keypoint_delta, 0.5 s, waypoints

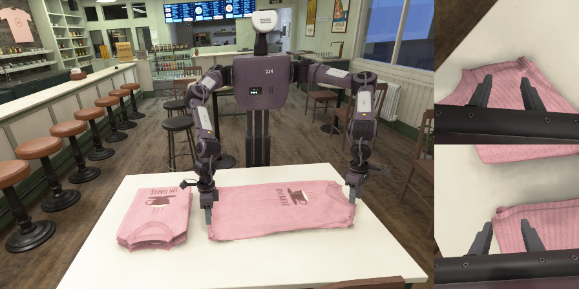R -77 663 760, 0 99 -13, -1 13 99, 44. L 514 647 811, 1 100 -9, -75 -5 -66, 44. Base. Camera 752, -3 42 91, 100 7 0

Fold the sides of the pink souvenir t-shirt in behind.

R499485544500507516500496526 L508500515529503492468500540 B500500500
